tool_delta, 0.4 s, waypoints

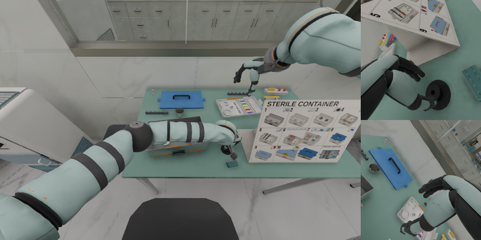R 220 259 357, 0 100 0, -24 0 97, 66, tips 13 0 104, 18 79 106, 3 79 105. L 242 538 267, 0 100 0, -87 0 -50, 44, tips 12 -11 104, 17 -68 105, 4 -68 105. Base. Head 0 44. Camera 580, 0 78 62, 100 0 0

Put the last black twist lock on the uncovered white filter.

R501501500500500500501t500500500i500500500m500500500 L500502526500500499501t500500500i500500500 B500500500
